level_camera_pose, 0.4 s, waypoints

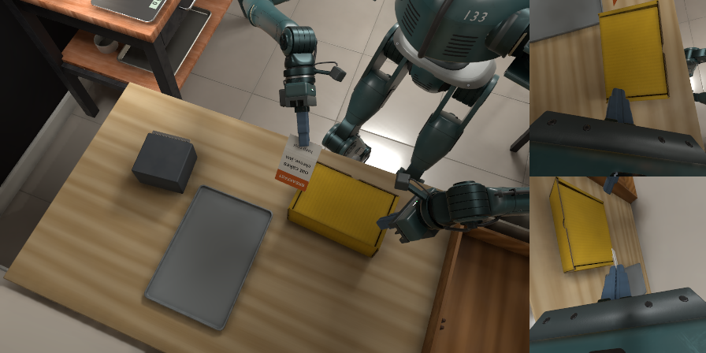R 68 831 459, 6 53 -85, -25 -81 -53, 0. L 232 877 287, -45 88 13, 67 25 70, 0. Base. Camera 1014, -2 91 41, 100 2 0
R517708365506553415475419447000 L558719322455588513567525570000 B500500500

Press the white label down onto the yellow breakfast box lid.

R542710346506553415475419448001
